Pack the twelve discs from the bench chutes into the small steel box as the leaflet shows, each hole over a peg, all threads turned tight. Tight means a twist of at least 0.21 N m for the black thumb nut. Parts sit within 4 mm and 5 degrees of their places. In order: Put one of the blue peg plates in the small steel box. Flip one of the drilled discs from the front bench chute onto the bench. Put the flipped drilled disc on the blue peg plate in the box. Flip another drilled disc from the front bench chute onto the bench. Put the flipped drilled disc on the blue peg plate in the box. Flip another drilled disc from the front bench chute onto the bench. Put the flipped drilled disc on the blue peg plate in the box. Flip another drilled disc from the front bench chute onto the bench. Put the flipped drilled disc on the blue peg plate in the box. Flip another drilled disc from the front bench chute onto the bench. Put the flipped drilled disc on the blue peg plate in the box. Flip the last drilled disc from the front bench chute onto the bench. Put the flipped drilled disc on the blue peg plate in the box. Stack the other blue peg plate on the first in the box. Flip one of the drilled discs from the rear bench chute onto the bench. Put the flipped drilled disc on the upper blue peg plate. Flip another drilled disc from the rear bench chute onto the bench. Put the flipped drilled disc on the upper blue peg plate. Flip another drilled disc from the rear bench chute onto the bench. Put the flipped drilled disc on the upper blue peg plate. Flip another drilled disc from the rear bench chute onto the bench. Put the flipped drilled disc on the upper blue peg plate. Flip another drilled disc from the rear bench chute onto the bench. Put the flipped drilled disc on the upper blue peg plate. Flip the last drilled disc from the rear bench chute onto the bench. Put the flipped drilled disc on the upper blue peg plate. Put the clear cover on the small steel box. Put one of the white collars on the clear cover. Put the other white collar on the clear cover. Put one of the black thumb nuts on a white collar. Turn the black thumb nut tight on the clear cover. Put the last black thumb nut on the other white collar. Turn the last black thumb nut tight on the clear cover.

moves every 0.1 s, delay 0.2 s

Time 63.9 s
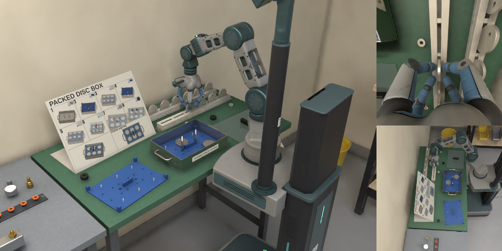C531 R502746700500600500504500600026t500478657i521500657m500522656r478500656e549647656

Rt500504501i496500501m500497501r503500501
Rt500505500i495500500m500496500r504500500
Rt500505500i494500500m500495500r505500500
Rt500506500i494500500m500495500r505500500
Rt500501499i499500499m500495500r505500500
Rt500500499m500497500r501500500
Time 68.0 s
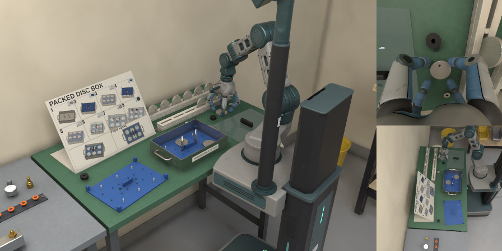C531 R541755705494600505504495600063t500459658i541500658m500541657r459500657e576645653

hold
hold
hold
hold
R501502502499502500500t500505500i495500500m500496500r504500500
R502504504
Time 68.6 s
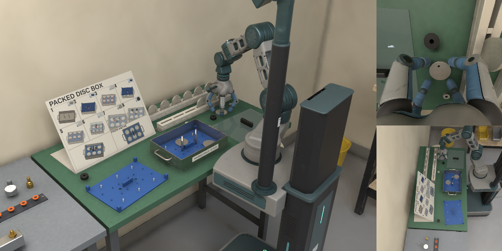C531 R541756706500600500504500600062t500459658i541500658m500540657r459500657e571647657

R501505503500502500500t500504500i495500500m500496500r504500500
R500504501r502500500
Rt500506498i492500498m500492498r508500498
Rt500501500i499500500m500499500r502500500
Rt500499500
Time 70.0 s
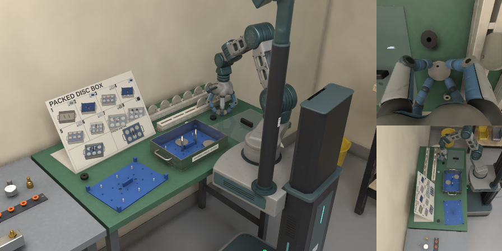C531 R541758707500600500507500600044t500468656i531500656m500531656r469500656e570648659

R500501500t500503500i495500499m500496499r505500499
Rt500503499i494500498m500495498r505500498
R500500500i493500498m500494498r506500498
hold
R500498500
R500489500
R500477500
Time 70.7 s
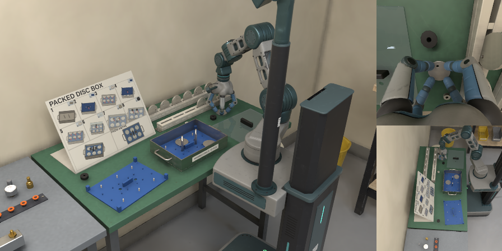C531 R541757707500600500507500600037t500472655i528500656m500528655r472500655e570648658

R500463499500499500500i493500497
R498454496500498500500
R493456483499492500500
R487465468498486500500
R483480455498481501500
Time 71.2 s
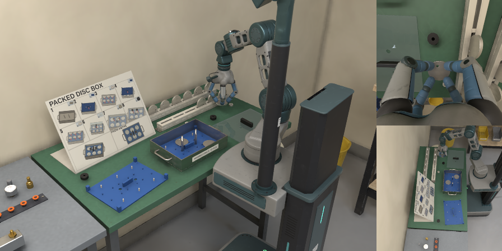C531 R540739704499600500502500600037t500471655i528500656m500528655r472500656e575642649

R480492448498478501500
R480499446498477501500
R479500446498476501500
R479500446498476502500
R479500446498477502500
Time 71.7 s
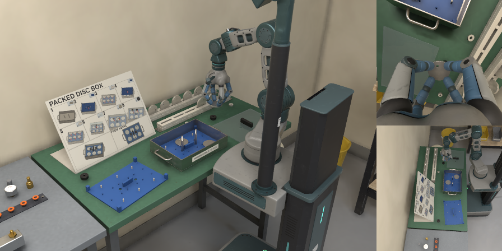C531 R530734678498600497464502593037t500471655i528500656m500528655r472500656e579638636

R479500445497477501500
R479500445497476501500
R480500446497476501500
R480499446498476502500
R479499446498477502500
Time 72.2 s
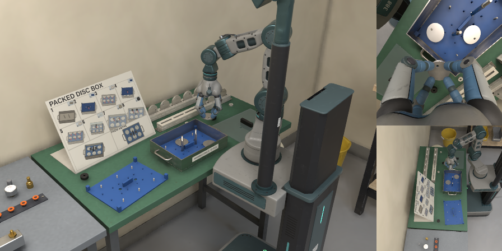C531 R519734649498600493428503570037t500471655i528500656m500528655r472500656e581637631

R480501446497477501500
R481507451497479501500
R484514458498482501500
R489522471499487501500
R494528483499493501500
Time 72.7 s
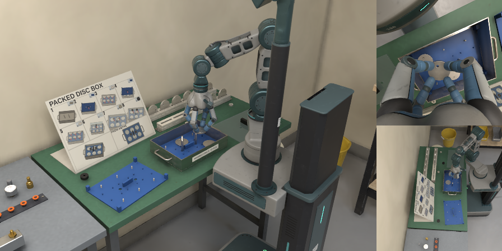C531 R510736623499600490407503537037t500471655i528500656m500528655r472500656e573637632

R498528493e482504496
R500523499
R501513500
hold
hold
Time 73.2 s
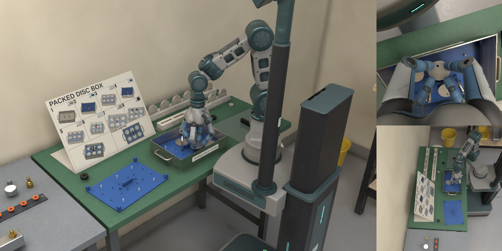C531 R508748619499599489405503531037t500471655i528500656m500528655r472500656e564638631

R501499501
hold
hold
hold
R500500500500499500500
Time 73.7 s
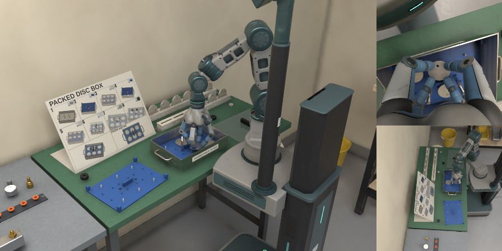C531 R508748619499599489405503531037t500471655i528500656m500528655r472500656e564638631

R499501500498498501500
R499502500497497502500
R499504500
R500505499
R500506499
R500506500
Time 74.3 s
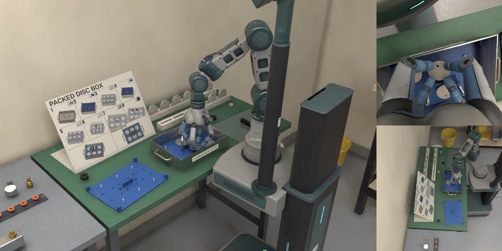C531 R507750619498599487404502528037t500471655i528500656m500528655r472500656e563639631

R500505500
R500505500
R500505500
R500505500
hold
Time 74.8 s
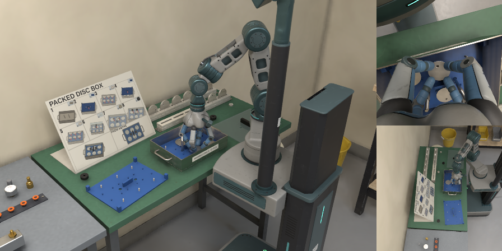C531 R508752619498599487404502528037t500471655i528500656m500528655r472500656e562639631

hold
R500500500
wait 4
Rt500500501i497500499m500498499r503500499
Rt500497502i502500501m500503501r498500501
Rt500495502i505500502m500506502r495500502
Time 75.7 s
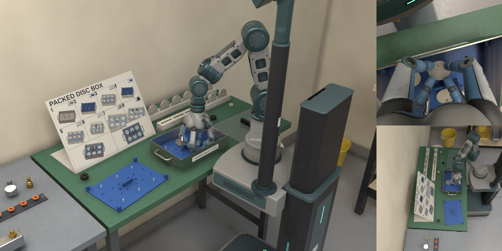C531 R508753619498599487404502528037t500471655i528500656m500527655r472500655e561639631

Ri506500501r494500502
Ri504500501m500505502r493500503
R500498500r492500503
R500490500t500498501m500503501r491500503
R500480500r491500502
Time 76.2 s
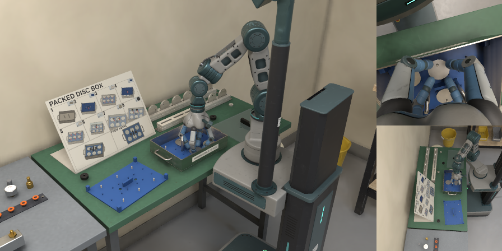C531 R508753619498599487404502528046t500468657i533500657m500532657r471500656e561639631

R500464501500499500500r497500500
R500455505m500500501r502500499
R501456518501499500500m500499500
R502466532501498500500
R503482545502496499500
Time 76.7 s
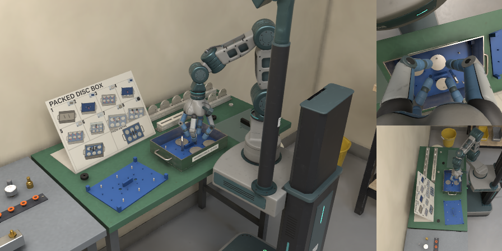C531 R508737620497599487404501527050t500466658i533500657m500535658r464500658e570637632

R504497553502496499500r501500500
R505505557502496499500
R506506557503496500500
R505506557504496500500
R504506557504496500500
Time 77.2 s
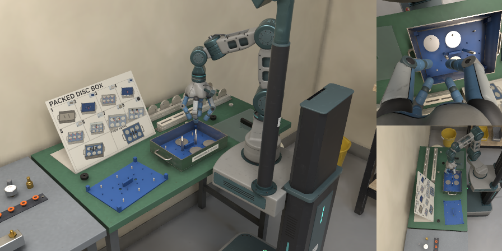C531 R510731645499599489402501521049t500466658i533500657m500534658r466500657e574637633

R505506557503496499500
R505506557503496500500
R505506557503496500500
R505506557504496500500
R505506558504496500500
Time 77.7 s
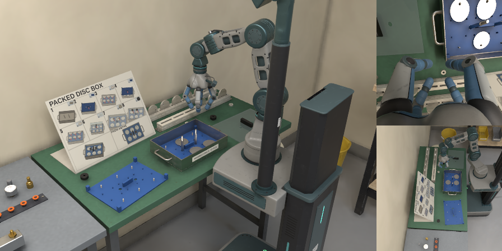C531 R512734675499600493401500513049t500466658i533500657m500534658r466500657e567639641

R505506557504496500500e489514527
R505506555503496500500
R505506549503497500500
R503507537503498500500
R501507523502498500500
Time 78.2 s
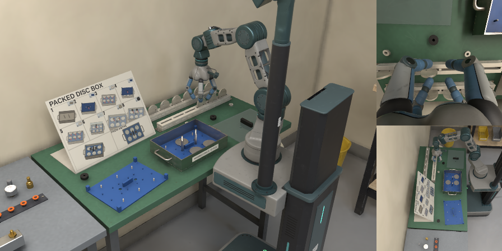C531 R515737704500600497400500506049t500466658i533500657m500534658r466500657e561646654

R501504511502499500500
hold
hold
hold
hold
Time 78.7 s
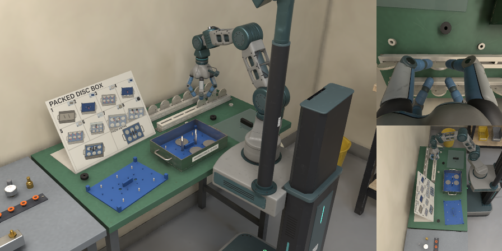C531 R516739713500600500400500504049t500466658i533500657m500534658r466500657e558649660

R500508500t500506500i495500500m500494500r507500500
R501515500r510500500
R501517500t500506500i495500500m500494500r505500500
R500514500t500506500i495500500m500494500r505500500
R500509500i495500500
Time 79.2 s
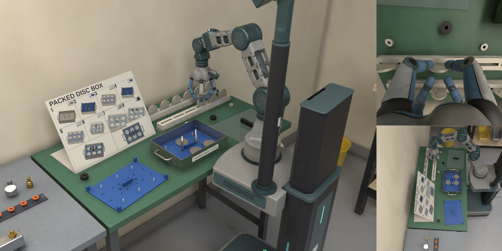C531 R516743713500600500400500504039t500471658i529500657m500529658r473500658e558650661

Rt500503499i498500499m500497499r503500499
Rt500506498i493500498m500492497r508500497
Rt500501500i498500500m500499500r501500500
Rt500504501i497500501m500496501r503500501
Rt500504500i498500501r502500501
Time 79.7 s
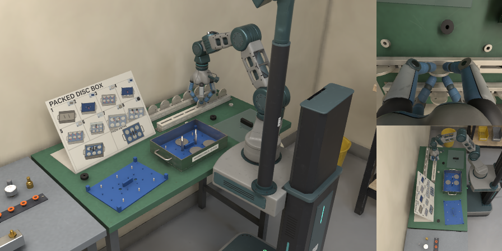C531 R516746713500600500400500504024t500479657i523500656m500521656r479500656e557651662

Rt500505500i496500501m500496501r504500501
Rt500506500i495500500m500494500r505500500
Ri495500500m500494500r505500500
Rt500501500i495500500m500494500r503500500
Ri495500500m500499499r500500499
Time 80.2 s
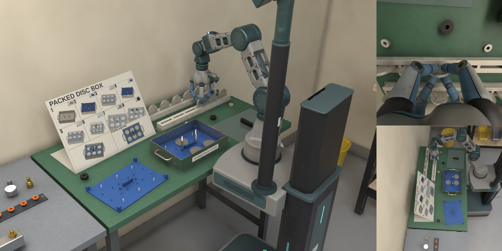C531 R516746713500600500400500504014t500484658i518500658m500517658r483500658e557651662

Rt500506497i494500497m500492496r507500496
Rt500511495i488500493m500486492r514500493
Rt500514493i483500489m500480489r519500490
R500498500
R501490499
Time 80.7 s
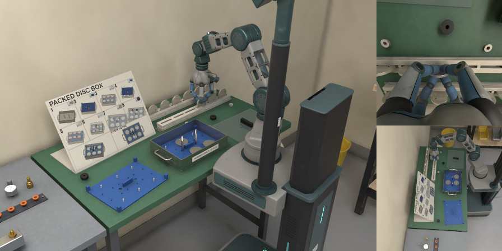C531 R516746713500600500400500504009t500486657i515500657m500515658r485500657e557651662

R506482497502500502500
R522484491508500508500i485500492
R540491484515500514500
R551497479519500518500
R551502479519500518500
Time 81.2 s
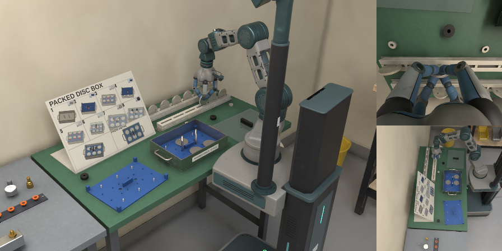C531 R524740710490599511401489503008t500487657i514500657m500514658r485500657e571644651

R541508483515500514500
R529513487510500510500
R517516492506500506500
R511518495504500504500
R506518498
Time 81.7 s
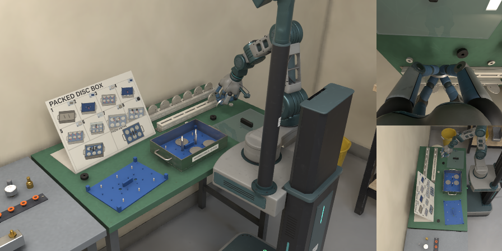C531 R543745703468588535406467498008t500487657i514500657m500514658r485500657e591639634

R503516499
R501510500500500500500
hold
hold
hold
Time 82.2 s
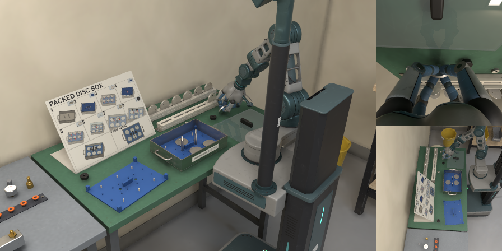C531 R544751702466587536406465497008t500487657i514500657m500514658r485500657e590640638

R498501501497500497500t500509496i489500494m499486492r513500494
R497502503493500494500t500503499i496500498m500495498r504500498
R496504504491500492500t500499500i501500500m500501500r499500500e490505511
R496505504491500491500t500497500i503500500m500503500r497500500
R496506504490500491500t500495500i505500500m500505500r495500500
R495505505490500491500t500482499i517500500m500518499r482500500
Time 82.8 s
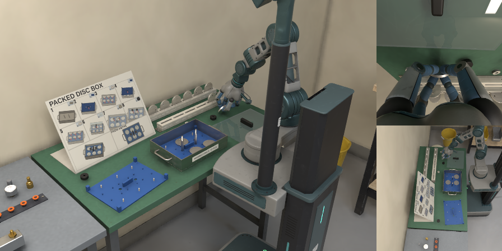C531 R543752703474592528404473500012t500485658i516500657m500516658r484500657e587641641

R495505505491500492500t500472498i529500499m500529498r471500499
R496504504491500492500t500479499i523500500m500522499r479500500
R497504504491500491500t500491500i511500500m500510500r491500500
R496504504491500491500t500500501i500500501
R495504504492500492500m500499501
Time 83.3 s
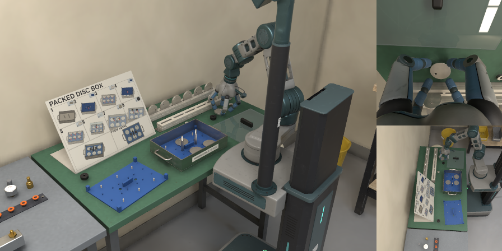C531 R542754704487598513401486503062t500459656i540500657m500540657r460500657e580644649

R496503504493500493500i498500500
R498502502496500496500m500499500
hold
hold
R500500500500500500500
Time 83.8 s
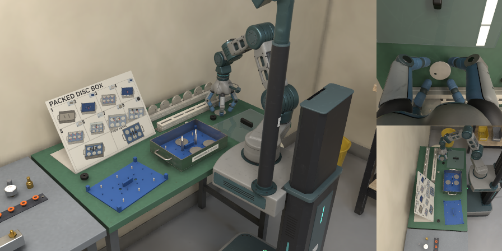C531 R540756706500600500400500504063t500459657i541500658m500541658r459500657e571648657

hold
hold
hold
R499500501500494500500t500505500i495500500m500495500r504500500
R498501501500488500500
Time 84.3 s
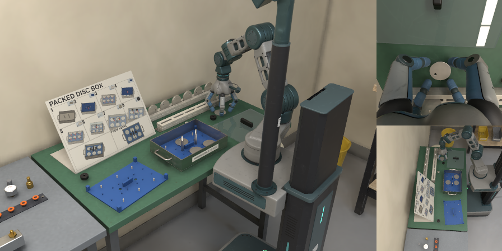C531 R540756706500600500400500504063t500459657i540500657m500541657r459500657e571648657

R498502501500483500500r504500500
R497503500500481500500i497500499m500497499r503500499
R498504500500485500500t500506498i491500497m500491497r509500497
R499504500500492500500t500502499i496500499m500496499r503500499
R500503500500497500500t500506498i491500497m500491497r508500498
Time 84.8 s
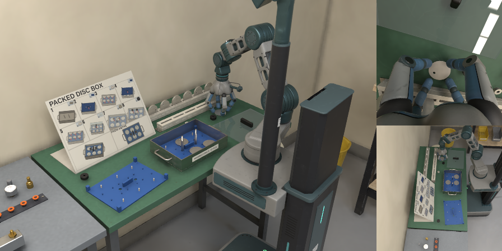C531 R539757706500600500402500479052t500464657i535500657m500535657r464500657e571648658

Rt500497501i505500502m500505502r497500502
R500501501i506500502r496500502
Rt500495502i509500503m500509503r494500502
Rt500503501i500500502m500499502r502500501
Ri502500500m500501500
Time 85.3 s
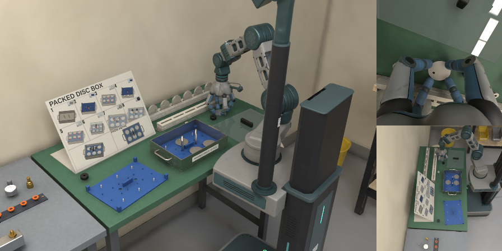C531 R539758706500600500403500474050t500465657i533500656m500534657r466500657e570649658

Rt500502500r505500500
Rt500503499i495500499m500494498r503500499
Rt500505498i489500497m500489497r507500497
hold
Rt500505498m500493498r507500498
Rt500504499i495500499m500494499r505500499
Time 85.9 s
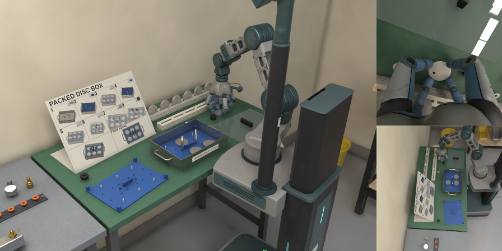C531 R539758706500600500403500474046t500467657i533500657m500533657r468500657e570649658

R500501500t500504499i494500498m500494498r505500499
Rt500504499i492500498m500492498r506500498
R500500500i491500497m500491497r507500497
hold
R500498500
R500489500
R500478500
R498464496500498500500
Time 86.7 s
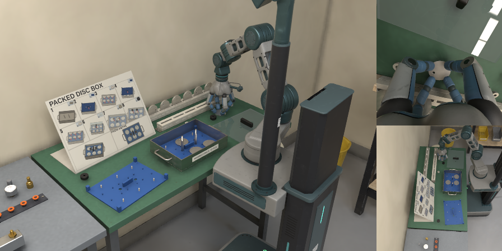C531 R539757706500600500403500474037t500472656i529500656m500528656r473500656e571648657

R494456491501495499500
R486463476501489499500
R478477461501482499500
R474489452501477500500
R473496450502476500500
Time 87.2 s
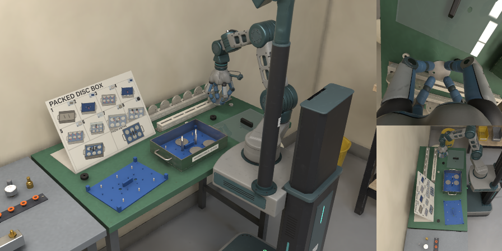C531 R536740702500600501406501467037t500472656i529500656m500528656r473500656e574643649

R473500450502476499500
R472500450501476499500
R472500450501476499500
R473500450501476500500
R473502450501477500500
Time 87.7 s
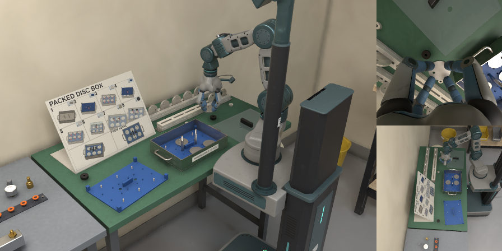C531 R521737673500600505431504427037t500472656i529500656m500528656r473500656e574638635

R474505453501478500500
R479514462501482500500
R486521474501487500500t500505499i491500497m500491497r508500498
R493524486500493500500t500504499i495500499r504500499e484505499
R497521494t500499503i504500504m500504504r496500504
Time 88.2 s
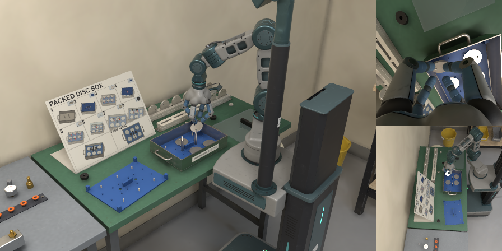C531 R509740652498600508461507408028t500475655i522500654m500522654r478500654e570638633

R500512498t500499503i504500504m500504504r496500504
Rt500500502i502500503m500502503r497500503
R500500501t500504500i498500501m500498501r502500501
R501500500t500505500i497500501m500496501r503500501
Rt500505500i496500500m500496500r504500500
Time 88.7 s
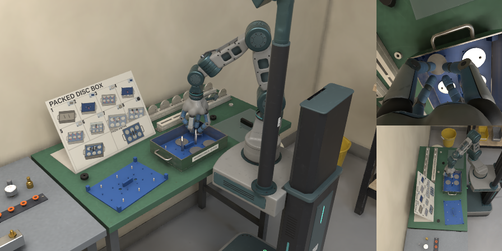C531 R507749648498600508467507406027t500476657i523500657m500522657r477500657e564639633

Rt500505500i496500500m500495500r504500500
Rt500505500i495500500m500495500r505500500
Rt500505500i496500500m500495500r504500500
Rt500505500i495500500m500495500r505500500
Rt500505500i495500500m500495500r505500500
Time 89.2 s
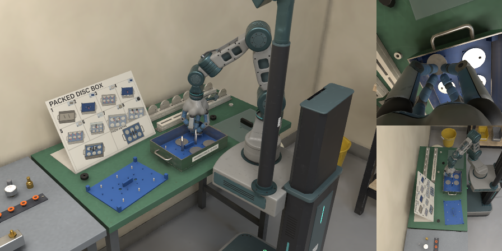C531 R507749648497600508467507406012t500485657i517500657m500515657r483500657e564639633

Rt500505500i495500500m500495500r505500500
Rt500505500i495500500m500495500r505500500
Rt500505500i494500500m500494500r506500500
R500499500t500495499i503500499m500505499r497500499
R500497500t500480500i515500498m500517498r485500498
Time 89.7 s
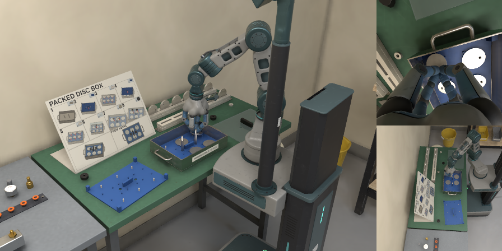C531 R507749648497600508467507406002t500490658i513500658m500511658r487500658e565639633

R499495500t500480499i521500498m500523498r479500498
R499494500t500483499
R500495500r490500500
R500497500
hold
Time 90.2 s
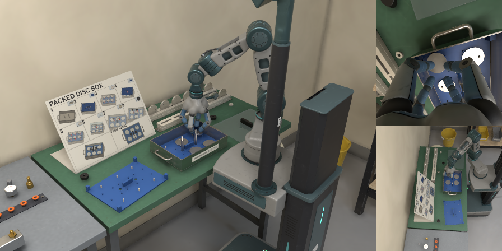C531 R507747648497600508467507406044t500468658i531500657m500532657r468500657e566639633

hold
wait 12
Rt500505500i495500500m500495500r505500500
hold
Rt500505500r505500500
Rt500505500i495500500m500495500r505500500
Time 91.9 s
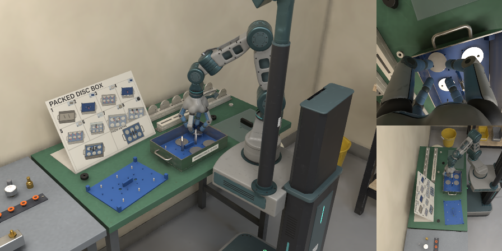C531 R507746648497600508467507406042t500470657i531500657m500531657r469500657e566639633

Rt500505500i495500500m500495500r505500500
Rt500505500i495500500m500495500r505500500
Rt500505500i495500500m500495500r505500500
Rt500505500i495500500m500495500r505500500
Rt500505500i495500500m500495500r505500500
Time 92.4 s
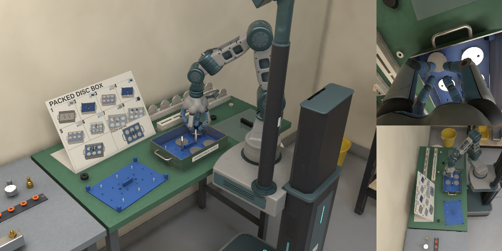C531 R507746648497600508467507406029t500477657i525500657m500525657r476500657e566639633

Rt500505500i495500500m500495500r505500500
Rt500505500i495500500m500495500r505500500
Rt500505500i495500500m500495500r505500500
Rt500505500i495500500m500495500r505500500
Rt500505500i495500500m500495500r505500500
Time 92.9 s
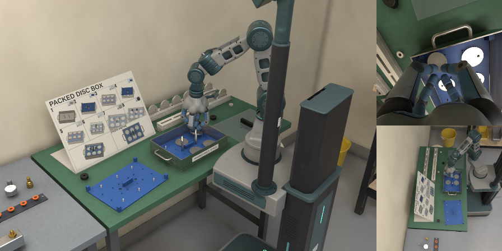C531 R507746648497600508467507406014t500485658i517500657m500518657r483500658e566639633

Rt500505500i495500500m500495500r505500500
Rt500506500i495500500m500495500r505500500
Ri494500500m500495500r506500500
Ri493500499m500494500r507500499
Rt500506497i495500497m500495498r506500497
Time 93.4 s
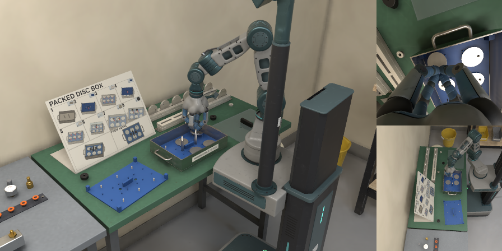C531 R507746648497600508467507406003t500490659i512500659m500512658r488500659e566639633

Rt500508496i491500495m500492496r509500495
R501500500500499499500i492500496
R501500501501497498500i491500496r509500496
R501500503501495497500t500507497i492500496
R501500504501494495500r508500496
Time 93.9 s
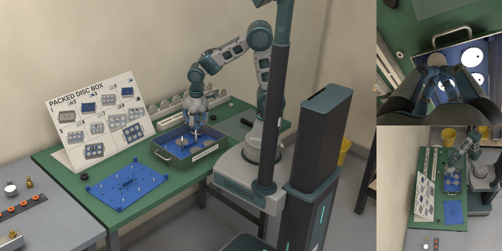C531 R507746648499600508469508405001t500491659i512500659m500511659r489500659e565639633

R502501505502493494500t500506496
R502501505502492493500t500506496
R502501505502491493500
R502501505502491493500t500506497i493500496
R502501505502491493500r507500496
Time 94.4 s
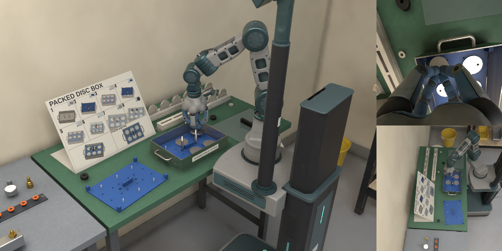C531 R508746650508599511483513402001t500490659i511500659m500511659r489500659e560640633

R502501504502491494500
R502501504502492494500
R502501505502492494500t500505497
R502502504501493494500i493500496m500494496r507500496
R502504503501495495500
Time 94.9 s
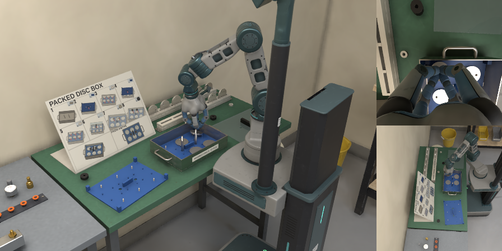C531 R509747653517597517500517401001t500490659i512500659m500510659r488500659e555641633

R501506502501497497500i494500496
R500507501i494500497
R500506500r506500497
Rm500494497
R500501499i494500497
